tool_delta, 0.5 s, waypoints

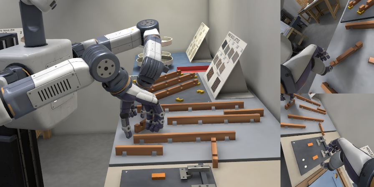R -24 374 896, 0 100 0, 80 0 60, 50, tips 15 14 125, 21 79 126, 4 79 125, -12 80 122, -27 82 109. L -40 521 1405, 4 100 -3, 75 -5 -65, 27, tips 15 -26 125, 21 -68 125, 3 -68 125, -12 -69 122, -28 -70 109. Base. Camera 598, -2 30 95, 100 6 0

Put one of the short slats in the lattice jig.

R501500501500500500501t500499500i500500500m500500500r500501500l500500500 L472496540500500495499t500500500i500500501m500500500l500500500 B500500500
